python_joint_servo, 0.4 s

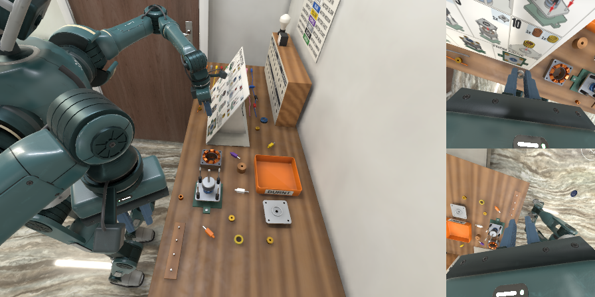R joints 125 66 -97 114 -66 107 111, 363 -298 325, 1 0 -100, -87 -50 -1, 19. L joints 106 60 -110 118 -98 76 68, 443 257 148, 23 3 -97, 14 -99 0, 14. Torso joints 430. Base. Camera 488 -463 687, 3 69 -72, 100 3 7
right.servo_j([2.187, 1.160, -1.688, 1.990, -1.158, 1.869, 1.931])
right.gripper.move(0.019)
left.servo_j([1.846, 1.048, -1.912, 2.068, -1.713, 1.320, 1.178])
left.gripper.move(0.014)
torso.move(0.430)
base.move(0.000, 0.000, 0.000)

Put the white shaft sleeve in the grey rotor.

left.servo_j([1.817, 0.765, -1.823, 2.011, -1.662, 1.337, 1.255])
left.gripper.move(0.007)
